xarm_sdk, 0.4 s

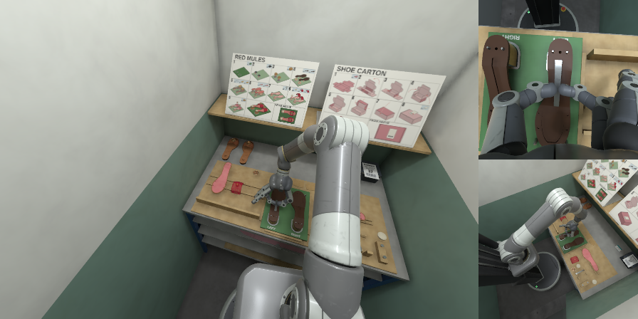R 509 50 864, -48 5 -88, 14 99 -2, 1, tips 0 -14 158, 30 113 166, 0 10 160, -30 111 168. Base. Camera 19 169 1711, 67 10 -73, 15 -99 0
arm.set_servo_cartesian([508.6, 49.8, 864.3, -178.7, -28.9, 171.6])
arm.set_gripper_position(6)
arm.move_thumb(0.0, -14.2, 157.7)
arm.move_index(30.3, 113.4, 166.3)
arm.move_middle(0.0, 10.2, 159.8)
arm.move_ring(-30.3, 110.6, 167.5)
base.move(0.0, 0.0, 0.0)

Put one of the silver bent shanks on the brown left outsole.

arm.set_servo_cartesian([509.2, 49.6, 860.6, -179.0, -28.6, 171.6])
arm.set_gripper_position(0)
arm.move_thumb(0.0, -12.5, 157.1)
arm.move_index(30.3, 114.1, 165.7)
arm.move_middle(0.0, 7.4, 158.4)
arm.move_ring(-30.3, 110.5, 167.6)
